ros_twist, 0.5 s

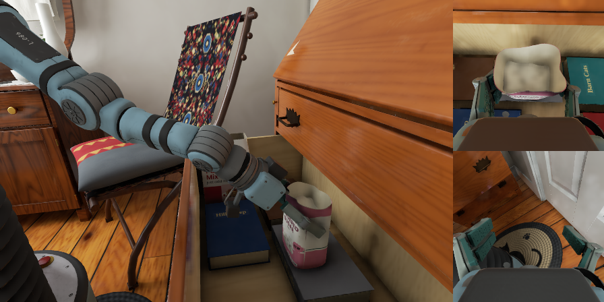R 325 -232 66, 72 49 -50, 33 -87 -37, 120. L 565 509 138, 51 54 -67, 73 -69 0, 86. Camera 699 125 431, -60 71 -37, 78 62 -6

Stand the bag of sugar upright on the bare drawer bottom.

right_twist: {linear: {x: 0.000, y: 0.000, z: 0.000}, angular: {x: 0.00, y: 0.00, z: 0.00}}
right_gripper: {position: 0.120}
left_twist: {linear: {x: -0.015, y: -0.014, z: 0.029}, angular: {x: 0.00, y: 0.00, z: 0.00}}
left_gripper: {position: 0.082}
